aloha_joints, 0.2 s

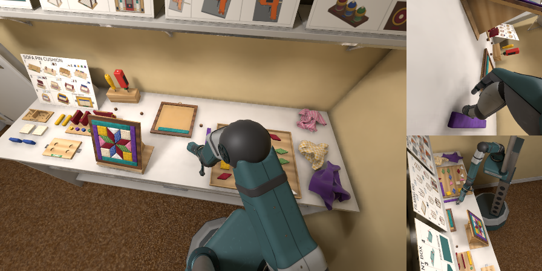R joints -72 53 112 -31 -43, 252 537 24, 48 13 -87, -26 97 1, 20, tips 15 22 125, 15 71 126, 7 44 74. Torso joints 684. Base. Head 46 58. Camera -12 223 821, 37 38 -85, 72 -69 0
[-1.248, 0.920, 1.948, -0.538, -0.759, 0.21, 0.015, 0.022, 0.125, 0.015, 0.071, 0.126, 0.007, 0.044, 0.074, 0.684, 0.000, 0.000, 0.000, 0.804, 1.011]

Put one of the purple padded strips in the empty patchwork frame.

[-1.236, 0.865, 1.961, -0.496, -0.774, 0.21, 0.015, 0.022, 0.125, 0.015, 0.071, 0.126, 0.007, 0.044, 0.074, 0.684, 0.000, 0.000, 0.000, 0.803, 1.011]
